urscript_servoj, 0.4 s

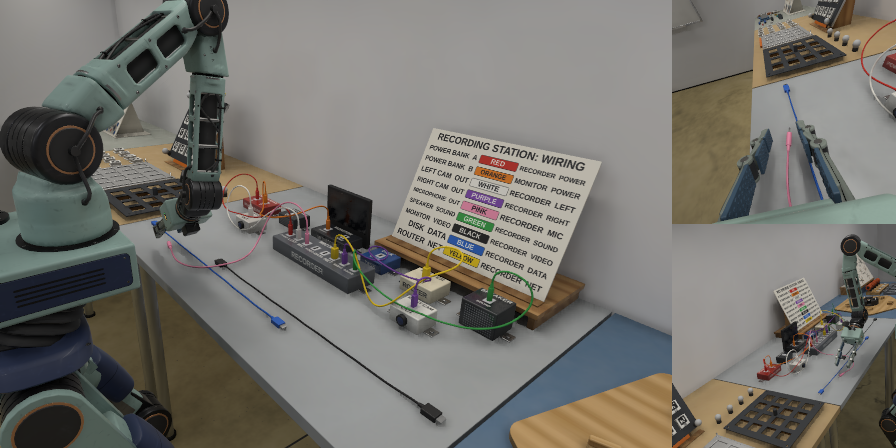R joints -16 50 -2 140 112 61 -12, 303 299 60, 3 83 -56, 100 -2 2, 44. Torso joints 370. Base. Camera -103 -822 533, 61 70 -37, 76 -64 3
servoj([-0.2859, 0.8775, -0.0358, 2.4348, 1.9602, 1.0579, -0.2055])
rq_move(174)
set_torso([0.370])
set_base([0.000, 0.000, 0.0000])

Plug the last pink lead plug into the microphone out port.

servoj([-0.3180, 0.9784, -0.0305, 2.3819, 2.0219, 1.0814, -0.2528])
rq_move(218)
